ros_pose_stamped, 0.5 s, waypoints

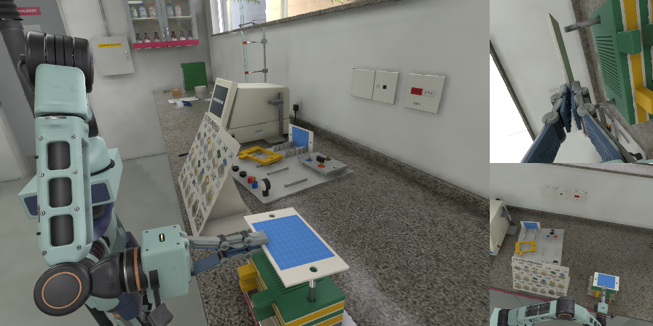R 384 -515 182, 100 2 -9, -9 1 -100, 2. Base. Camera 268 -865 498, 27 87 -41, 95 -32 -7
pose: {position: {x: 0.3842, y: -0.5148, z: 0.1818}, orientation: {x: -0.525, y: 0.518, z: -0.470, w: 0.484}}
gripper: {position: 0.0024}
base: {forward: 0.0000, left: 0.0000, turn_left: 0.000}

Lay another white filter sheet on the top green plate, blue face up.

pose: {position: {x: 0.3858, y: -0.5110, z: 0.1544}, orientation: {x: -0.529, y: 0.521, z: -0.467, w: 0.481}}
gripper: {position: 0.0000}
base: {forward: -0.0001, left: 0.0000, turn_left: 0.000}
